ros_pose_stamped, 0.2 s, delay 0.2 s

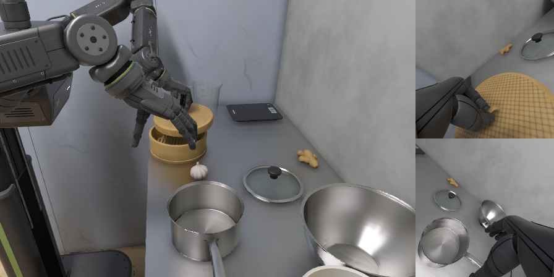R 402 -402 296, 0 0 -100, 100 0 0, 81, tips 13 -10 103, 18 89 104, 3 90 105, -11 90 102, -24 88 86. L 471 52 151, 10 1 -99, -98 -16 -10, 1, tips 14 -33 104, 14 -46 106, 3 -46 105, -11 -41 103, -23 -41 92. Camera 405 -885 570, 14 86 -49, 99 -15 2
right_pose: {position: {x: 0.4024, y: -0.4019, z: 0.2964}, orientation: {x: -0.707, y: -0.707, z: 0.000, w: 0.002}}
right_gripper: {position: 0.0806}
right_thumb: {thumb_x: 0.0125, thumb_y: -0.0103, thumb_z: 0.1033}
right_index: {index_x: 0.0178, index_y: 0.0890, index_z: 0.1043}
right_middle: {middle_x: 0.0033, middle_y: 0.0896, middle_z: 0.1053}
right_ring: {ring_x: -0.0106, ring_y: 0.0899, ring_z: 0.1022}
right_little: {little_x: -0.0237, little_y: 0.0878, little_z: 0.0858}
left_pose: {position: {x: 0.4708, y: 0.0523, z: 0.1512}, orientation: {x: -0.761, y: 0.647, z: -0.036, w: 0.035}}
left_gripper: {position: 0.0008}
left_thumb: {thumb_x: 0.0137, thumb_y: -0.0325, thumb_z: 0.1041}
left_index: {index_x: 0.0140, index_y: -0.0460, index_z: 0.1057}
left_middle: {middle_x: 0.0035, middle_y: -0.0458, middle_z: 0.1051}
left_ring: {ring_x: -0.0111, ring_y: -0.0405, ring_z: 0.1026}
left_little: {little_x: -0.0228, little_y: -0.0413, little_z: 0.0920}

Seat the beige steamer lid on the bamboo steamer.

right_pose: {position: {x: 0.4032, y: -0.4017, z: 0.2963}, orientation: {x: -0.707, y: -0.707, z: 0.000, w: 0.001}}
left_pose: {position: {x: 0.4521, y: 0.0546, z: 0.1376}, orientation: {x: -0.764, y: 0.643, z: -0.030, w: 0.033}}
left_gripper: {position: 0.0000}
left_thumb: {thumb_x: 0.0117, thumb_y: -0.0535, thumb_z: 0.0951}
left_index: {index_x: 0.0166, index_y: -0.0298, index_z: 0.0987}
left_middle: {middle_x: 0.0040, middle_y: -0.0388, middle_z: 0.1016}
left_ring: {ring_x: -0.0108, ring_y: -0.0397, ring_z: 0.1023}
left_little: {little_x: -0.0232, little_y: -0.0421, little_z: 0.0920}
